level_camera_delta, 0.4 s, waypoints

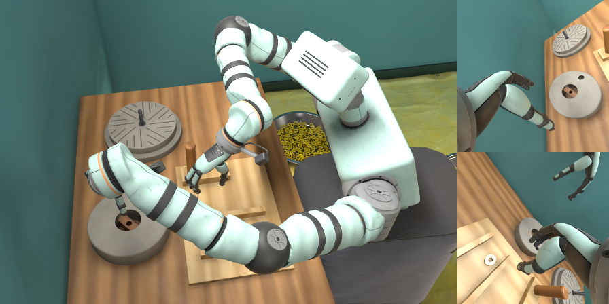R -42 842 665, 0 100 1, -95 0 -32, 46, tips 13 10 105, 18 69 105, 3 69 105. L -236 756 568, 0 100 0, 67 0 -75, 80, tips 13 7 104, 18 -86 105, 3 -85 105. Base. Camera 1012, 0 74 67, 100 0 0

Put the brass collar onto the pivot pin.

R517562473499500500499t500500500i500500500m500500500 L500500500500500500499t500499500i500500500m500500500
